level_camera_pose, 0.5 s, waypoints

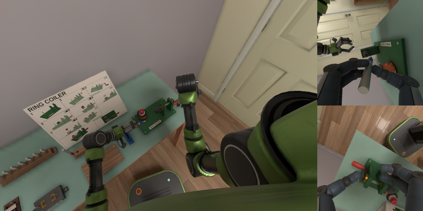R 133 637 440, 1 100 0, -28 0 -96, 37, tips 0 -27 129, 12 27 131, -12 27 131. L -117 689 315, 82 22 52, -34 93 14, 2, tips 0 10 129, 12 -10 131, -12 -9 130. Base. Camera 792, 0 84 54, 100 0 0
R533659360501600500472500404037t500500500i500500500m500500500 L471672329582522552466593514002t500500500i500500500m500500500 B500500500

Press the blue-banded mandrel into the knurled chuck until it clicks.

R533659360500600500472500404038t500501500 L484675341579501562489598513000t500495497i500505497m500503498
